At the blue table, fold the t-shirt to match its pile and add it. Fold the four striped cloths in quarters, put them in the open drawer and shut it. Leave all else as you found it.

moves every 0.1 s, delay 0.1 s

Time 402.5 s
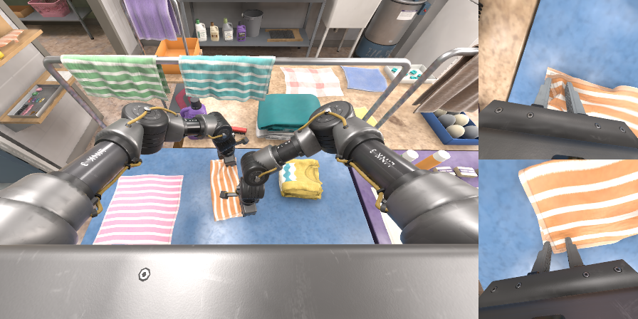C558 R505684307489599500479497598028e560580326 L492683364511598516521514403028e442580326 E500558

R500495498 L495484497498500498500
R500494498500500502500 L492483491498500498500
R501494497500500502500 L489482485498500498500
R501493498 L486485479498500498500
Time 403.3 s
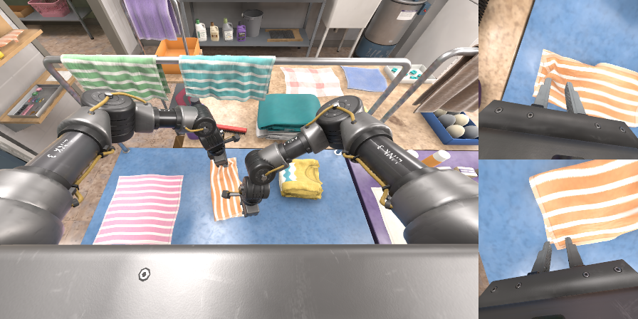C558 R505679306484599500479496598028e564577327 L484672355516598512522508403028e424572328 E500558

R505491499500500502500 L481500472497500498500
R506492499 L479499471
R506494499500500502500 L478500469498501498500
R506496499 L479500468498501498500
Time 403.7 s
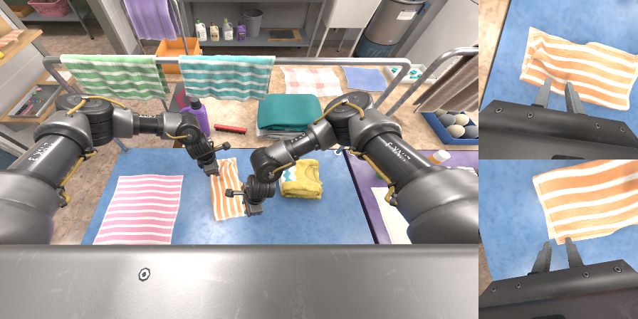C558 R507675305482598500479496598028e568575328 L476672343518598509522505403028e411573325 E500558

R507498498500500502500 L481500468498500498500e473500490
R507499498 L485500468498500498500
R508500498500500502500 L489500468498500498500
R508500498 L493500468498500498500
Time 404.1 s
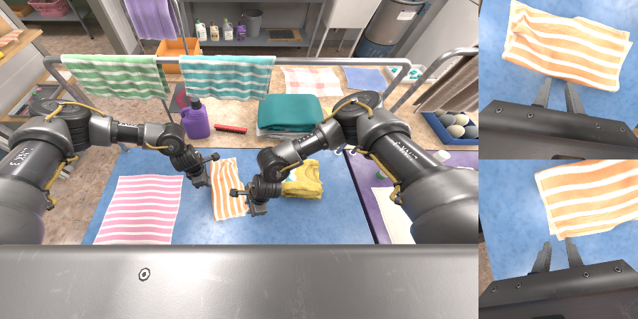C558 R510674305479598501479495598028e573574328 L468671330521597507522503402028e400573321 E500558

R508501498500500502500 L496501470498500499500
R508501498500500502500 L499502471498500499500
R508501498 L500503472498500498500
R508501498500500502500 L500504473498500498500
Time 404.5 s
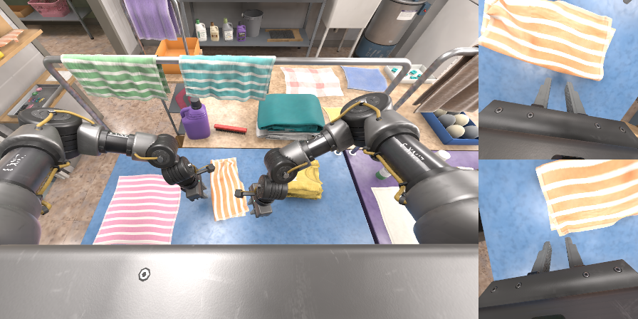C558 R513674304477597501479494598028e579575327 L466672318523597505522500402028e395576317 E500558

R508501498 L500505474498500498500e495507494
R507501498500500502500 L500505476498501498500
R507501498 L500505478498501498500
R506501498500500502500 L500505481498500498500
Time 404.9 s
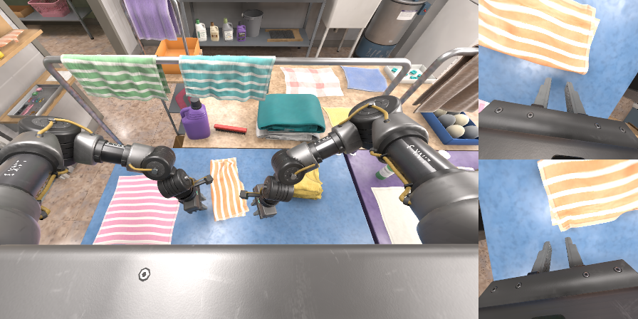C558 R517675303474597501480494598028e584576326 L466674307526597502521496402028e392580314 E500558

R505500498 L500504483
R503500499500500501500 L500502490499500499500
hold
hold
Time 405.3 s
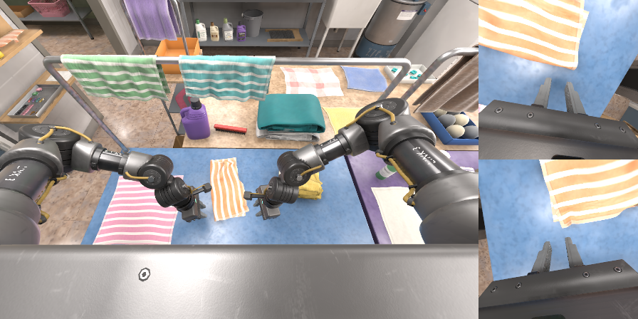C558 R519675303473596501480493598028e588577324 L466675301528596500521494402028e390583312 E500558

hold
R495500502e491497503 L504500501501500501500
R489501505499500499500e484496505 L509500502
R485502508499499498500 L514502502501500502500
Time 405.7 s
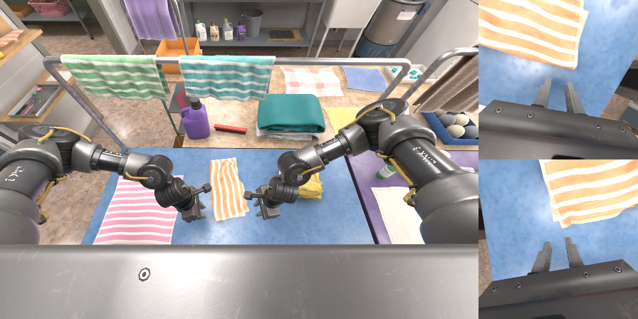C558 R518675303472596501480494598028e587576325 L467675301528596500521494402028e391583312 E500558

R483503509499499498500 L516504503501499502500
R482504509499499498500 L517506503501499502500
R482506508499500498500 L516507503501499502500
R483508506499500498500 L515508502501500502500
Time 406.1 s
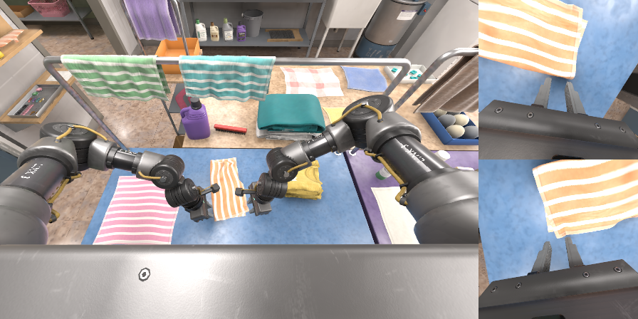C558 R511677306475597499478496598028e578576326 L473677302525597502522496403028e399585315 E500558

R485510505499499498500 L513509501501500502500
R488511504499499499500 L509511501501500502500
R490513502499499499500 L507513501501499502500
R493513501499500498500 L505512500502499502500e511507500
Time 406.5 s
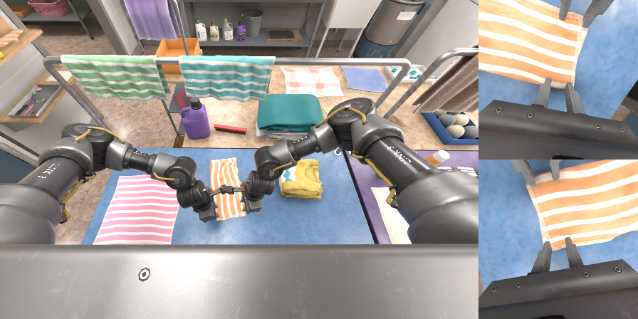C558 R505681309477597497478498597028e571579326 L478681302522597503522498403028e407588317 E500558

R495511500499500498500 L503510500e510505500
R498507500 L501506500501500501500
hold
hold
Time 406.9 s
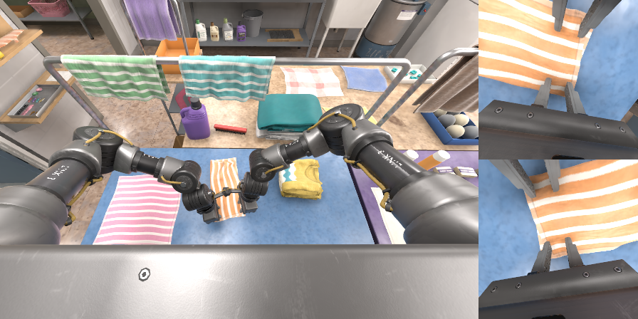C558 R503685309480598495477500597028e566582325 L480685303520598505523500403028e410591317 E500558

hold
R500500500
R499501500 L500502499
R499502500 L501503500
R499503500 L501503500
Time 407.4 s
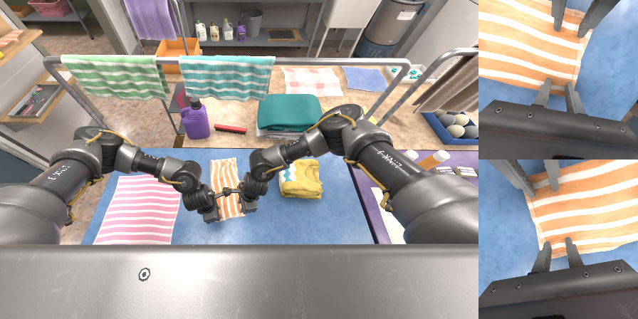C558 R503685309480598496477500597028e566582325 L480685303520598505523500403028e410591317 E500558

R500503500 L501503500
hold
hold
hold
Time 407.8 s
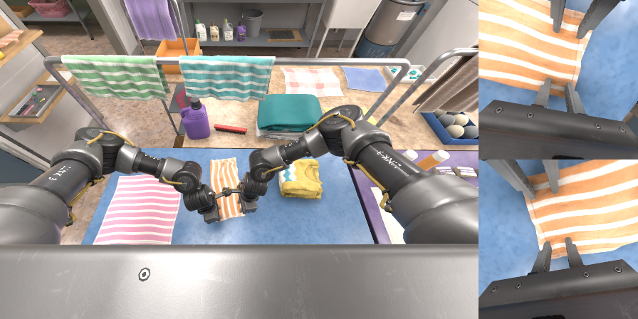C558 R503686309480598496477500597028e566582325 L480686303520598505523500403028e411591317 E500558

L500502500
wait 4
R500503500499500500500 L500503500499500500500
hold
hold
R500502500500500500496 L500502500500500500497
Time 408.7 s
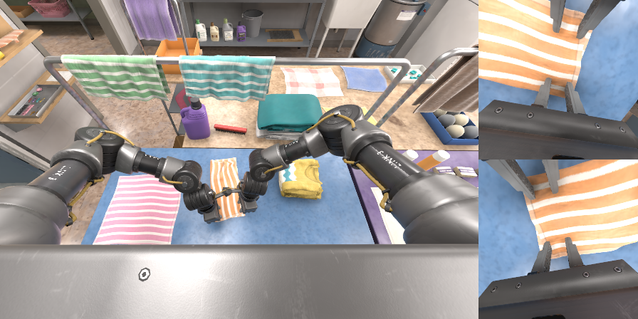C558 R503686309480598495477500597028e566582325 L480686303520598504523499403028e411591317 E500558

hold
R500503500500500500497 L500503500
L500503500500500500497
hold
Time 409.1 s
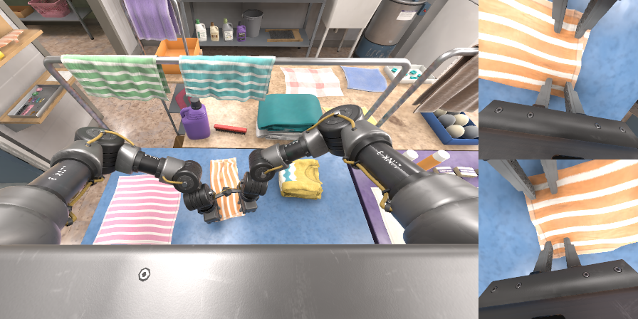C558 R503686309480598495477500597023e566582325 L480686303520598504523499403025e411591317 E500558

hold
R500503500499500500496 L499503501500500500497
hold
R500503500500500500497 L499503501500500500497
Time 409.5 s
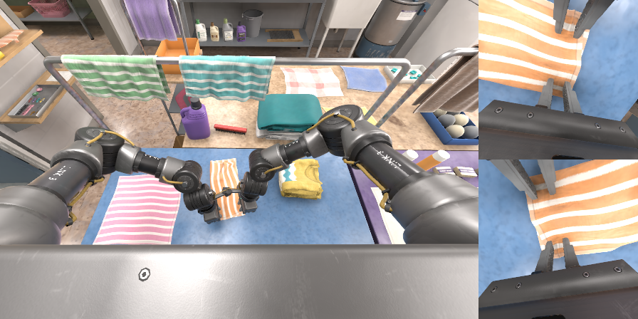C558 R502686309480598495477500597019e566582325 L480686303520598504523499403020e411591317 E500558

hold
R500502500500500500497 L499503501500500500497
R500503500
L499503500500500500497
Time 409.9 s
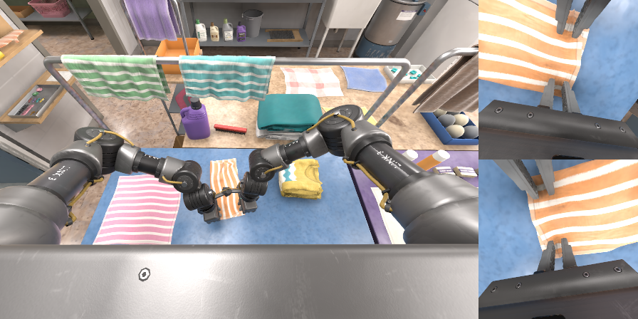C558 R502686309480598495477500597014e566582325 L480686303521598504523499403016e410591317 E500558

hold
R500503500500500500496 L500503500500500500497
hold
R501503500499500500497 L499503501500500501497
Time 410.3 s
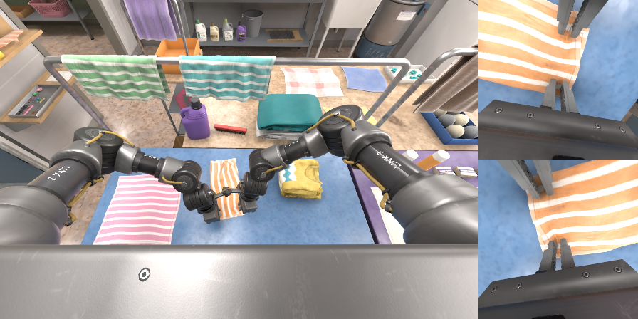C558 R502686309479598495477500597010e566582325 L480686303521598504523499403011e410591317 E500558

hold
R501503500500500500497 L500503501500500500497
hold
R500500501500500500505 L500500501500500500507
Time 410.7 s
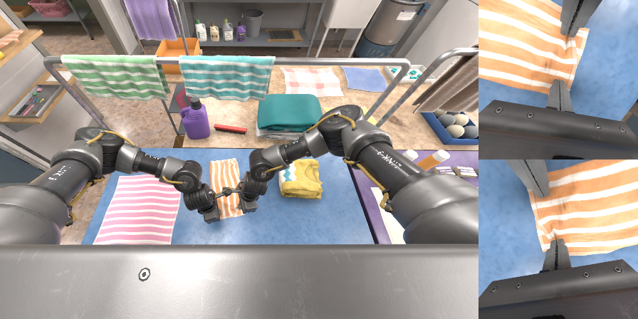C558 R502686309479598495477500597002e566582325 L480686303520598504522499403000e411591317 E500558

hold
hold
hold
hold
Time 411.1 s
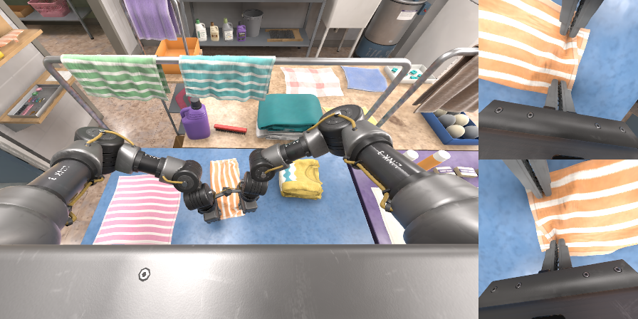C558 R502685309479598495477500597004e567582325 L480686303520598504522499403004e411591316 E500558

R500501499500500500497 L500499499
L500497500
R500500500 L500496500501499500500
L500496500501499500540
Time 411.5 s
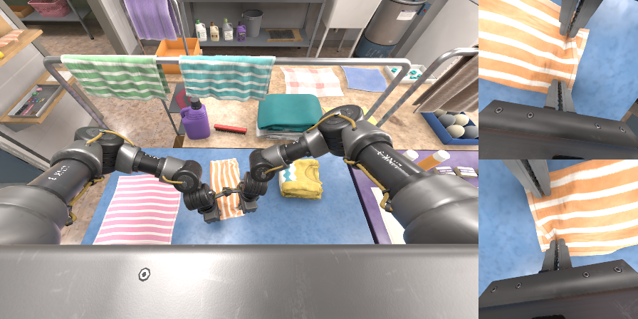C558 R503686309479598495477500597002e567582325 L480685303520598504522499403004e411591317 E500558

L500498500501500500540
L500499502500500500540
R500501500500500500506 L500500502500500500540
L500500502
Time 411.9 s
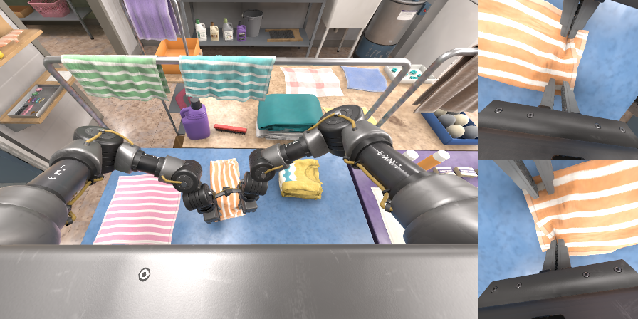C558 R502686309479598495477500597002e567582325 L480684303521598505523500403021e411590317 E500558

L500500502
L500500502
L500500502
L500500502
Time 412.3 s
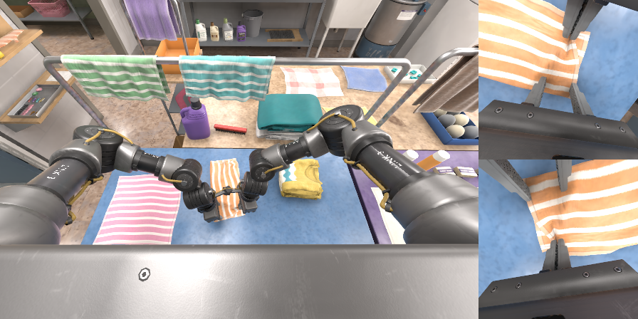C558 R502686309479598495477500597002e567582325 L480684304521598505523500403047e411590317 E500558

hold
hold
hold
R500500499500500500510
R500500498500500500506
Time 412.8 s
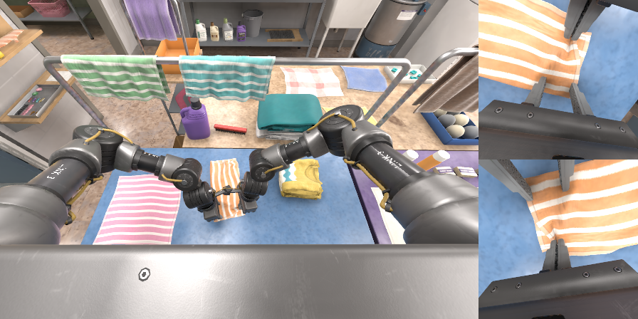C558 R502686309479598495477500597002e567582325 L480684304521598505523500403047e411590317 E500558

R500500498500500500510
R501501497
R501501497500500500511
R501500497
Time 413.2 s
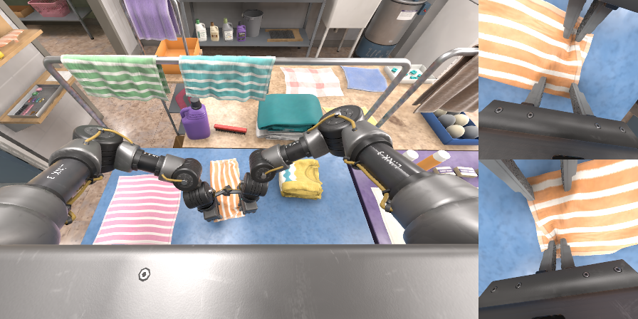C558 R503686308479598495477500597016e567582325 L480684304521598505523500403047e411590317 E500558

R501500497500500500506
R501500497
R501501497500500500505
hold
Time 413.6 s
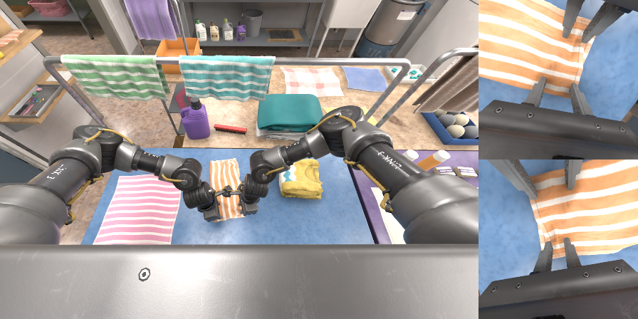C558 R503686307479598495477500597028e567583325 L480684304521598505523500403047e411590317 E500558

R500500498
hold
hold
R500501500
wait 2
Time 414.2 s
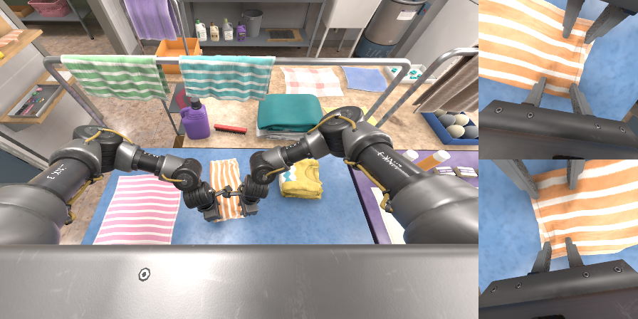C558 R503686306479598495477500597028e567583325 L480684304521598505523500403047e411590317 E500558

R500499499 L500499499500500500497
R500496499 L501497498
R500494500501501500500 L501496497501500501500
R500494499501501500512 L501495496501501501497
R500495498501501500500 L501497495
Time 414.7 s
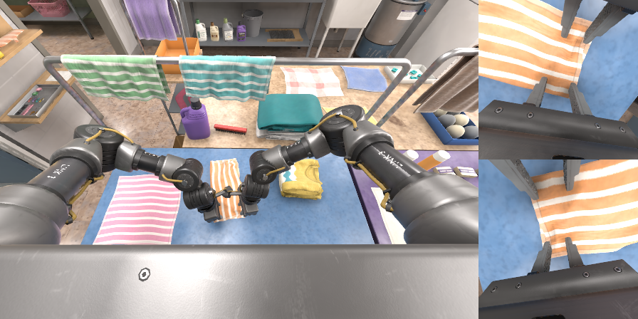C558 R503684306479598496478500598028e567582325 L481683303520598506523501403041e411590317 E500558

R500497497501501500500 L501498494501500500500
R500498494501501500500 L502500492501500500500
R501498491501501500500 L502501491
R502499492 L502501491501501500500
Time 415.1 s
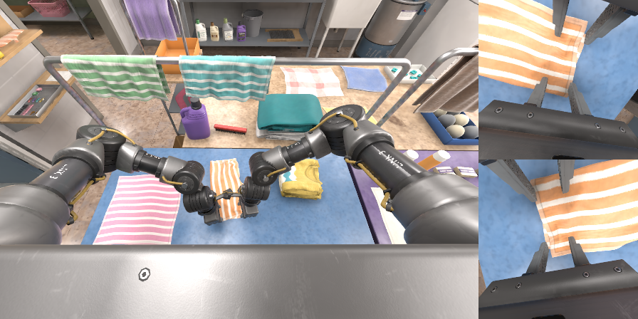C558 R503683304479598497479498598040e567582325 L481682301520598507522502403041e412590317 E500558

R502500493501501500500 L502502493
R501502496 L502503495
R500503498501501500500 L501503498501500501500
R500504500 L500503500
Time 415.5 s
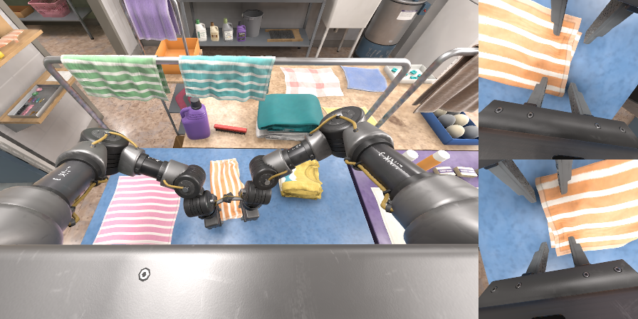C558 R504683302479598499480497598040e568583325 L482683298520598507522503402041e413592317 E500558

R500504500 L500504500501501500500
R500503500501500500500
hold
hold
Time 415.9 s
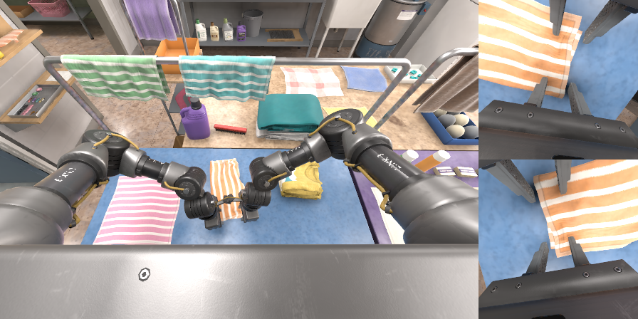C558 R504684302479598500481496598040e568584324 L482684298519598508521504402041e414593316 E500558

hold
L500501500
R500501501 L500502500
R499502500 L500502500
R499503500 L501502500
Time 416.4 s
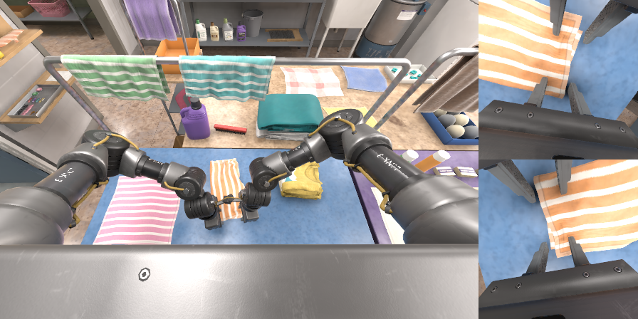C558 R504685302479598500481496598040e567584324 L482685298519598508521504402041e413593316 E500558

R499503500 L501503500
R500503500 L501503500
R500503499 L501503500
R500503499
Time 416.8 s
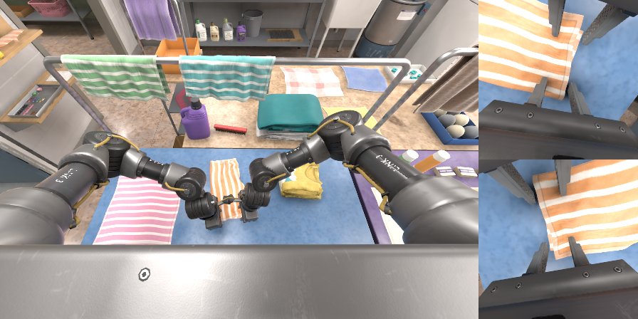C558 R503686302479598500481496598040e567585324 L482686298519598508521504402041e414594316 E500558

L501503500
hold
hold
hold
L501502500500500500500
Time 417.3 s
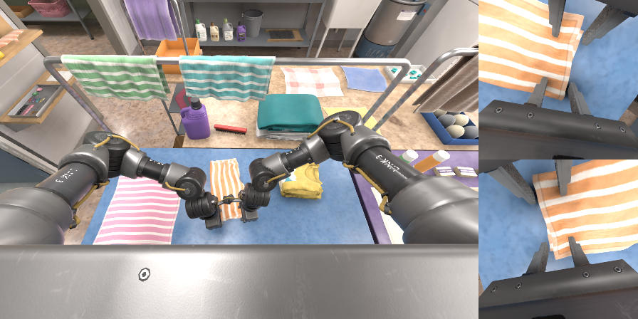C558 R503686302479598500481496598040e567585324 L482686298519598508521504402041e414594316 E500558

R500503500499500500500
L500502500499500500500
R500502500
R500502500499500501496 L500502500500500500497
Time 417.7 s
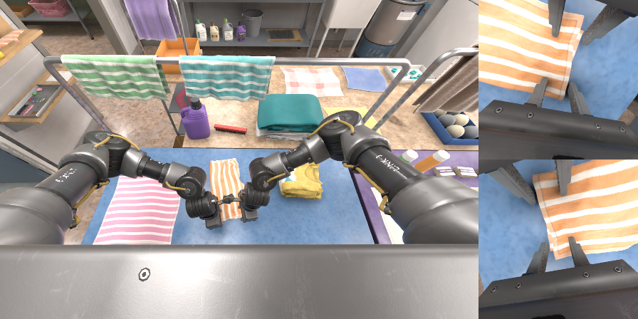C558 R503686302479598499481497598040e567585324 L482686298519598507520503402041e414594316 E500558

hold
R500503499
R500503499500500499497 L501502500500500500497
hold
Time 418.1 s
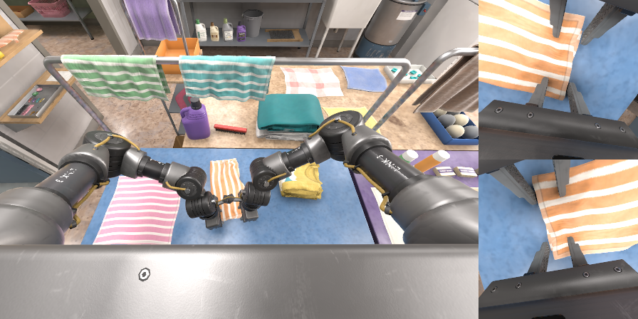C558 R503686303479598499481497598033e568585324 L482686298519598507520503402037e414594316 E500558

L500502500500500499497
hold
L500503500
R500502499499500500496 L500503500499500500497
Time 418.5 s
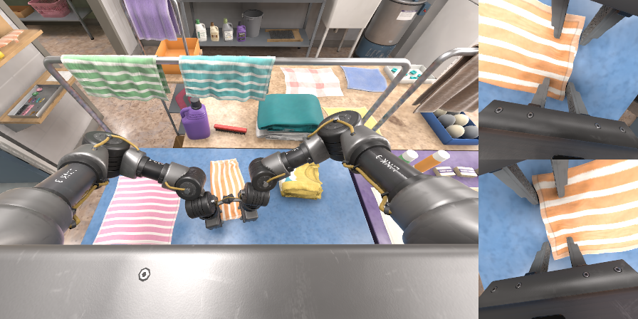C558 R503686303479598499481496598033e567585324 L482686298520598508520503402034e413594316 E500558

hold
R501503500 L500502500500500500497
L500502500500500500490
R501503500499500500496 L500503499499500500497
